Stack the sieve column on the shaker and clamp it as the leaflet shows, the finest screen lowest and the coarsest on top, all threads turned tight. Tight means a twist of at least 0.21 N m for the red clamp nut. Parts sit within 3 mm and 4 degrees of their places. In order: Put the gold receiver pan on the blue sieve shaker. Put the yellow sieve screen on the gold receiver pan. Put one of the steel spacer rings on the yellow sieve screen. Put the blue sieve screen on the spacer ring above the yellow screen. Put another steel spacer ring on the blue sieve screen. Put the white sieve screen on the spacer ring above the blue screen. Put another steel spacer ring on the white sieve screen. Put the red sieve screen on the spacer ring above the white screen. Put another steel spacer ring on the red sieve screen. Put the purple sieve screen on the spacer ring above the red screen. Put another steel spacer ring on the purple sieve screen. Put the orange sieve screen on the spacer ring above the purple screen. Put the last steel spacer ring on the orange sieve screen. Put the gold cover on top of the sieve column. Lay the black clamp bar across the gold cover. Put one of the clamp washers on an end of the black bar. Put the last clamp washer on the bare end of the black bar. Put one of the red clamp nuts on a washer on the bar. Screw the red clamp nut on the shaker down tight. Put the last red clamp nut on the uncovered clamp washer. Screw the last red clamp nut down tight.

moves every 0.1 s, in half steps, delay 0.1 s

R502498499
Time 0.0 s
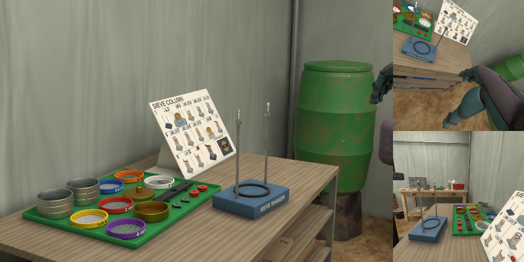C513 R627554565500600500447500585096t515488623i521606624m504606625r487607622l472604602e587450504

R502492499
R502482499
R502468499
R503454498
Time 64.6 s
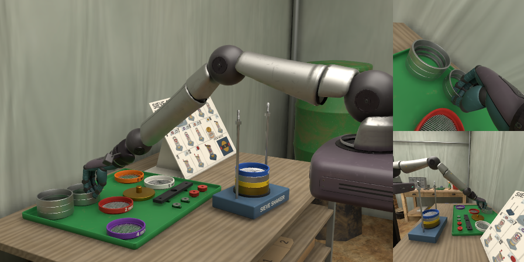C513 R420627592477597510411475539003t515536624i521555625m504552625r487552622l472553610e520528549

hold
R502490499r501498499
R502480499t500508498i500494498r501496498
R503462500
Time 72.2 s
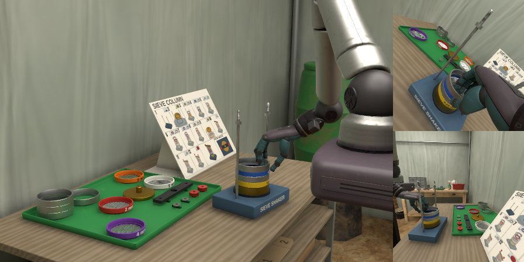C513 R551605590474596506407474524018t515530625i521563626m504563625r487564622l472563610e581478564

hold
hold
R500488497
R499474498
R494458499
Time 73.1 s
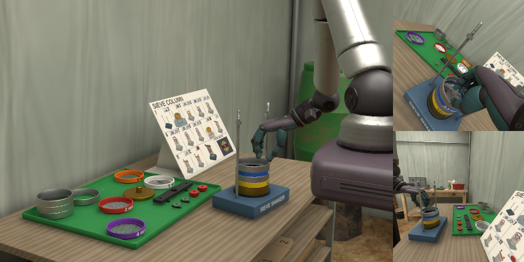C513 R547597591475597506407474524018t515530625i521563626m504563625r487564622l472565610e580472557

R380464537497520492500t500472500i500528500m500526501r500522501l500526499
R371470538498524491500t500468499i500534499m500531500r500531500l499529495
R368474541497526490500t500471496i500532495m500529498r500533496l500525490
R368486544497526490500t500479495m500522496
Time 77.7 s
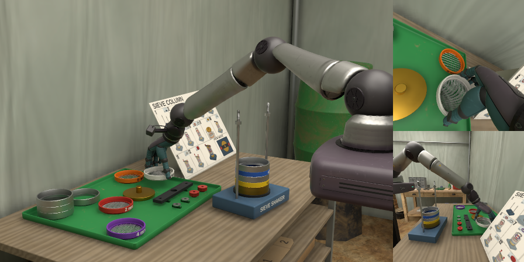C513 R466625635500600500434500575096t515491624i522603625m504603625r487599622l473597606e551524579

hold
R510490493
R522480486
R547464473500498500500
R571450457500496500500
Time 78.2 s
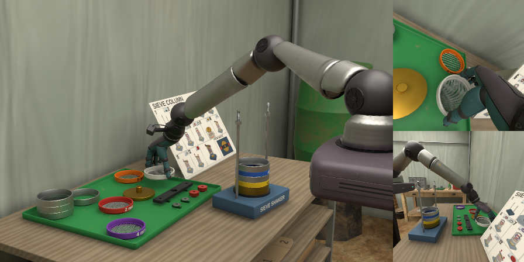C513 R467623634500600500434500575096t515491624i522603625m504603625r487599622l473597606e551522579

R589438446500494500500e546382475
R602434436498494501500e552376466
R609432432497492500500
R612432429497490500500
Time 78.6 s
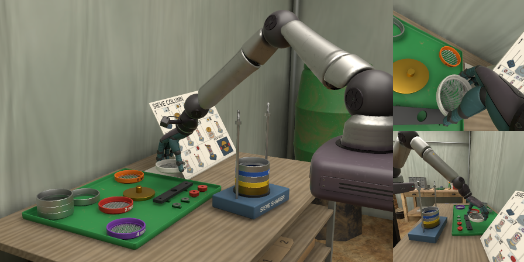C513 R479615627500600500432499574096t515491624i522603625m504603625r487599622l473597606e557504575

R613432431497490500500t501550500i498473504r501493501
R615434430497490500500
R616438431499490498500
R617444430499490498500
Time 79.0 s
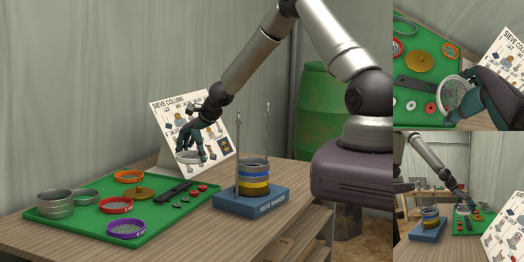C513 R496604617499600499429500570096t515491624i522603625m504602625r487598622l473597606e565486566

R620452430499490498500e553422431
R626462431497490500500e553432433
R628476434497490500500e545444439
R626492438497492500500e537458450
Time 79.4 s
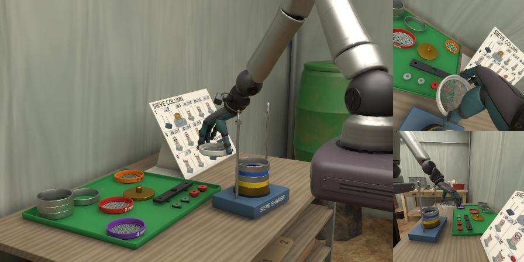C513 R517595605500600499425500566096t515491624i522603625m504602625r487598622l473597606e575470552

R613506448
R596516458500496500500
R571518472
R548516481
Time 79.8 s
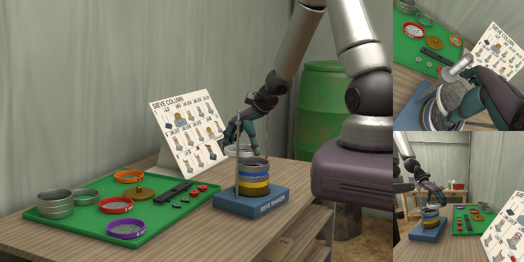C513 R533595598500600498423501563096t515491624i522603625m504602625r487598622l473597606e578466547

R528510491
hold
R506502498499500498500
hold
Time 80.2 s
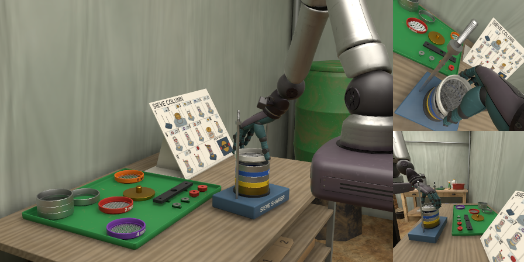C513 R539597596500600498422501563096t515491624i522603625m504602625r487598622l473597606e579466547

hold
hold
R502502499
R503508498500500503500
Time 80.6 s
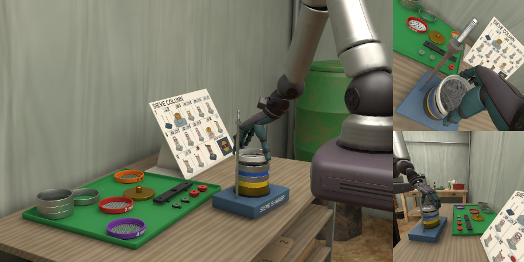C513 R540598596500600498422502563096t515491624i522603625m504602625r487598622l473597606e579466548

R503512498
R503514498
R502514499
R502512499
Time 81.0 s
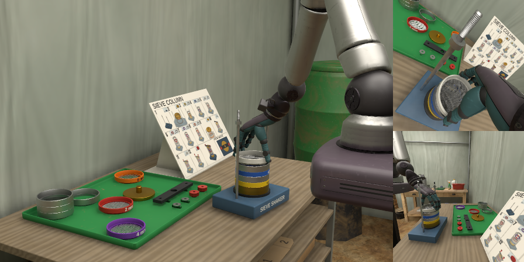C513 R540599596499600498422501563096t515491624i522603625m504602625r487598622l473597606e578467549

R502508499
R502504499t500537503i498480504m501485501r501495501
R502502499t500512503i499493502m500495501r500498500
Rt500499500i500501500m500501500r500501500l500501500
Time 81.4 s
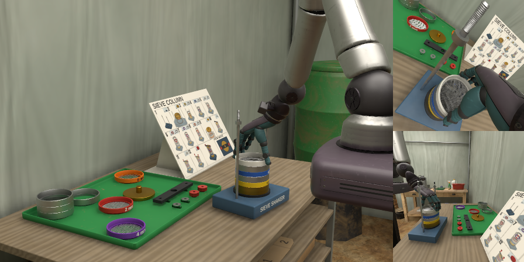C513 R540601596499600498422501563096t515491624i522604625m504602625r487598622l473597606e577468550

Rt500498499i500502499m500503500r500504500l500503499
Rt500497499i500504498m500505499r500506500l500504498
Rt500492496i500508495m500509496r500513497l500508495
Rt500493496i500507496m500507497
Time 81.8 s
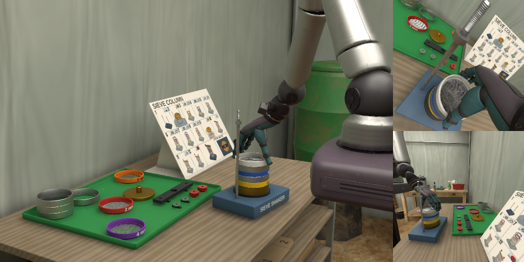C513 R540601596499600498422501563096t515486622i522607623m503607625r487604622l473600605e576468550

Rt500496497i500503498r501506497l500507495
Rt501500500l499506496
Rt500501501i499499501m501500500
hold
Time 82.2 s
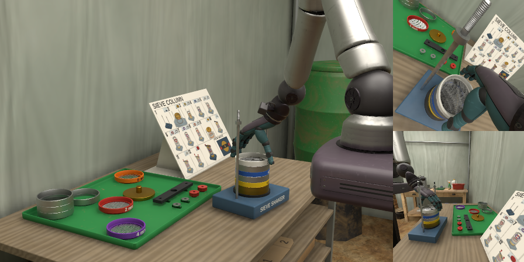C513 R540601596499600498422501563096t516481620i522612620m503612622r488612618l472609599e576468550

hold
hold
hold
R502484499
R500468500
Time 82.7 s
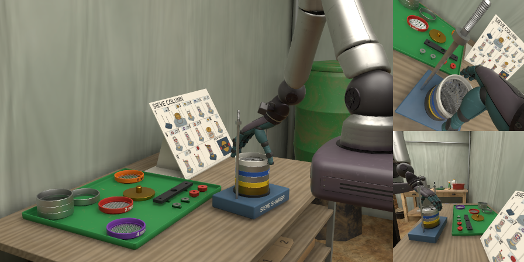C513 R540601596499600498422501563096t515482620i521612621m504612622r488612618l472610598e577468550

R491448502
R479438506
R444436515501500502500
R411444524502500503500t500505502i500493503m500494503r500495503l500494504
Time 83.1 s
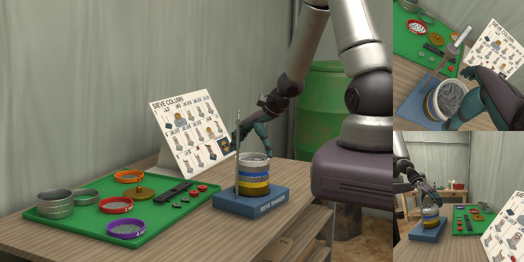C513 R538594596499600498422501563096t515482620i521612621m504612622r488612618l472610598e581464545

R380460527504500505500t500513504i500488504m500488503r500489503l500490507
R364476524506500505500i500489503m500488502r500489503l500490506
R356492518508500507500i500493502m500490501r500489501
R353506510509500508500i500486501m500487500r500487500l501496502
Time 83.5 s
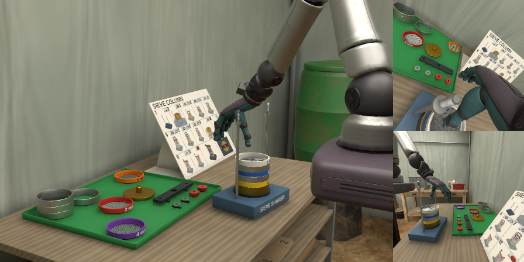C513 R522588600498600499422499563094t515492623i521601625m504602625r488602621l472601604e578465545

R355518503507500510500t500501500i500487500m500488500r500489500l500499501
R356528498509500508500t500490497i500490500m500488500r500488500
R357534492509500508500i500489500m500488500r500488500l500491503
R359540488509500508500i500488500m500488500r500488500l501490503
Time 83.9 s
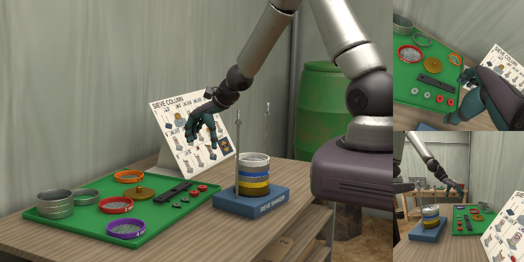C513 R496591601493600503422492563081t516490623i521586626m504585625r488586622l472597606e556473544

R361546484509500508500i500489500m500488500r500488500l501492502
R362550483509502508500i500487500m500488500r500488500l500486501
R363552480509500508500t500501500i500497500m500498500r500494500l500484500
R363554477509500508500t500514504i500495498m500499499r500496500l500486500
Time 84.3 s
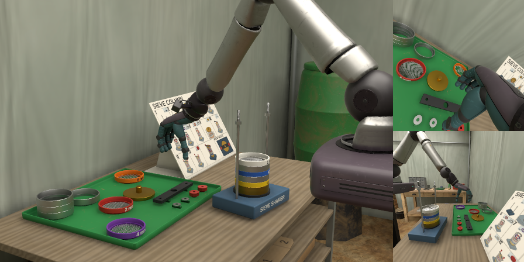C513 R476598600489599507423488563072t515485621i521572626m504571625r488572622l473584609e540481539

R365558476509500508500t500503502i500495500m500495500r500496500l500499500
R366560475509500508500t500507502i500496500m500495500l500495500
R368562474509500508500t500505500i500497500m500496500
R368562474509500508500t500513500i500499500m500498500
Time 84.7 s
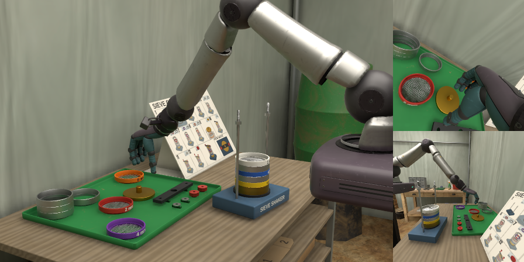C513 R451608596485598512424481562058t515493624i521565625m504566625r488566622l472571609e521500530

R371562474507500510500t500512500l500498500
R375562473506500508500t500512500
R388556476t499514500
R406550480t499515500
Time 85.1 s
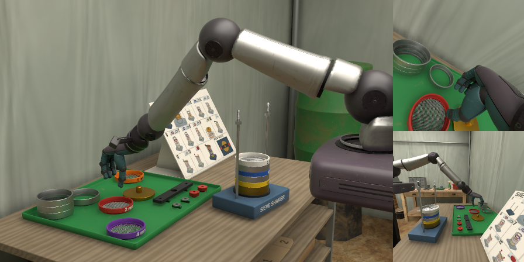C513 R432617592481597515424476561043t516507624i521565625m504565625r488565622l472567609e513514525

R432536489502502503500t500515500
R455526493i500498500m500499500
R476514495t502519495i500490497m500495498
R490506497t500505500i501500500m499500500
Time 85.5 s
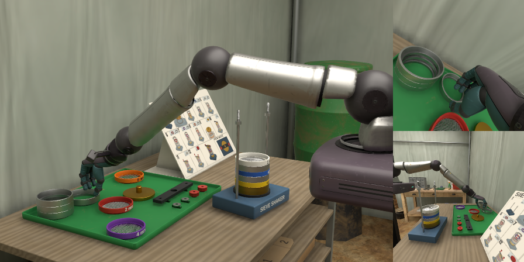C513 R418624589480597516425474561023t515525624i521563625m504564625r488565622l472567609e509530525

Rt500509498i500497499m500498499
Rt501517494i500493497m500496498
Rt499497501i500504501m500502501
Ri500507502
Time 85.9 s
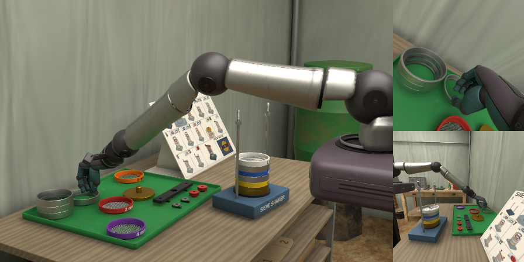C513 R417625589480597516425474561000t516542620i521556623m504560623r488565622l472567609e509531524

hold
hold
hold
R504496502
